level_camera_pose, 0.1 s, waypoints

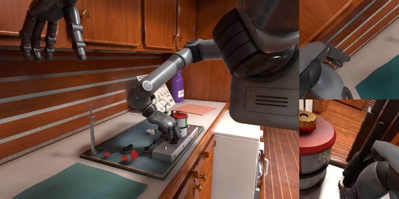R 85 326 817, 21 95 23, 82 -4 -58, 18, tips 15 30 123, 25 65 124, 6 63 123, -13 40 62. L -183 -6 446, 0 100 0, 87 0 -50, 96, tips 17 13 122, 29 -106 123, 6 -107 125, -18 -107 121. Base. Camera 390, 0 20 98, 100 1 0
R521582454521595523582496442018t500500500i500500500m500500500r500500500 L454498362500600500587500450096t500500500i500500500m500500500r500500500 B500500500

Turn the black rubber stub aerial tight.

R522582454530595502520496402004t501504499i500499499m500499500r500500499 L455498361500600500587500450096
